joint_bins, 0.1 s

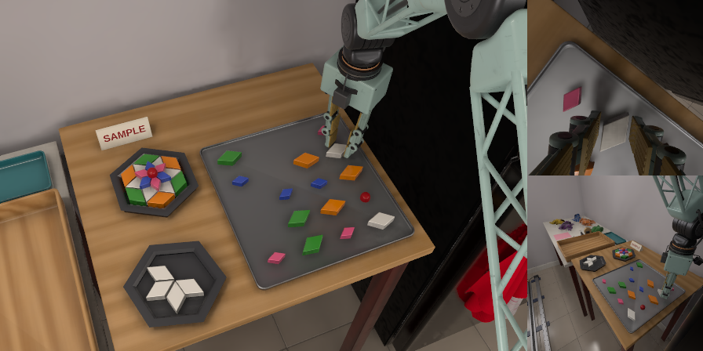R joints 13 49 91 0 40 46, 865 -199 38, 0 0 -100, -86 -51 0, 40. Torso joints 149. Camera 184 319 1026, 53 -25 -81, -38 -92 4

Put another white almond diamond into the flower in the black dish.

128 128 128 128 128 128 36 128
